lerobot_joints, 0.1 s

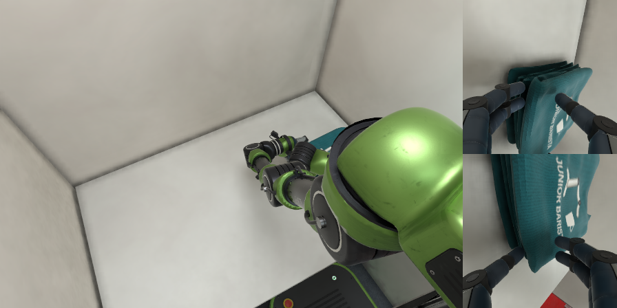R joints -37 6 80 -6 -90 127, 414 -89 88, -1 -73 -68, 0 -68 73, 41, tips 0 -29 146, 12 28 147, -12 28 147. L joints -12 30 24 95 -79 54, 549 -91 89, 0 -73 -68, 0 -68 73, 40, tips 0 29 145, 12 -28 146, -12 -28 146. Torso joints 781. Base. Camera -2 446 1107, 53 -23 -82, -44 -90 -4
{"right_j1.pos": -36.6, "right_j2.pos": 5.8, "right_j3.pos": 80.3, "right_j4.pos": -5.6, "right_j5.pos": -90.4, "right_j6.pos": 127.1, "right_grip.pos": 32, "right_thumb_x.pos": 0.0, "right_thumb_y.pos": -29.4, "right_thumb_z.pos": 145.5, "right_index_x.pos": 11.5, "right_index_y.pos": 28.4, "right_index_z.pos": 146.6, "right_middle_x.pos": -11.5, "right_middle_y.pos": 28.3, "right_middle_z.pos": 146.6, "left_j1.pos": -12.0, "left_j2.pos": 30.4, "left_j3.pos": 24.1, "left_j4.pos": 94.6, "left_j5.pos": -78.8, "left_j6.pos": 54.2, "left_grip.pos": 32, "left_thumb_x.pos": 0.0, "left_thumb_y.pos": 29.5, "left_thumb_z.pos": 145.4, "left_index_x.pos": 11.5, "left_index_y.pos": -28.3, "left_index_z.pos": 146.5, "left_middle_x.pos": -11.5, "left_middle_y.pos": -27.7, "left_middle_z.pos": 146.5, "t1.pos": 781.2, "forward.pos": 0.0, "left.pos": 0.0, "turn_left.pos": 0.0}

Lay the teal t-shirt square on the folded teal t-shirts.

{"right_j1.pos": -37.6, "right_j2.pos": 6.6, "right_j3.pos": 79.3, "right_j4.pos": -5.5, "right_j5.pos": -90.3, "right_j6.pos": 128.1, "right_grip.pos": 32, "right_thumb_x.pos": 0.0, "right_thumb_y.pos": -30.1, "right_thumb_z.pos": 145.6, "right_index_x.pos": 11.5, "right_index_y.pos": 28.1, "right_index_z.pos": 146.5, "right_middle_x.pos": -11.5, "right_middle_y.pos": 28.1, "right_middle_z.pos": 146.5, "left_j1.pos": -11.0, "left_j2.pos": 29.4, "left_j3.pos": 25.9, "left_j4.pos": 93.9, "left_j5.pos": -79.6, "left_j6.pos": 55.1, "left_grip.pos": 32, "left_thumb_x.pos": 0.0, "left_thumb_y.pos": 29.8, "left_thumb_z.pos": 145.6, "left_index_x.pos": 11.5, "left_index_y.pos": -27.9, "left_index_z.pos": 146.4, "left_middle_x.pos": -11.5, "left_middle_y.pos": -28.2, "left_middle_z.pos": 146.3, "t1.pos": 781.2, "forward.pos": -0.1, "left.pos": 0.2, "turn_left.pos": 0.0}
